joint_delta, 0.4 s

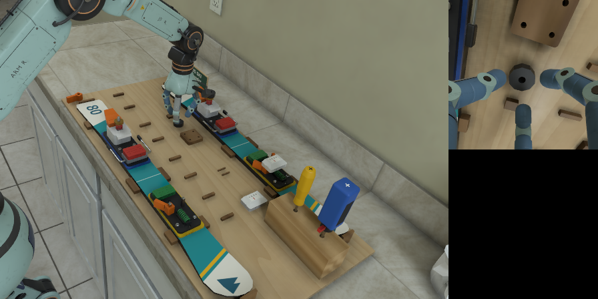R joints -9 33 83 -1 56 -159, 549 87 55, 0 0 -100, -98 21 0, 39, tips 0 -28 147, 24 14 147, -24 14 147. Torso joints 279. Base. Camera -25 -763 750, 53 58 -62, 80 -59 13

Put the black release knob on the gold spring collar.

R502514505506480499499t500500500i500500500m500500500 B500500500
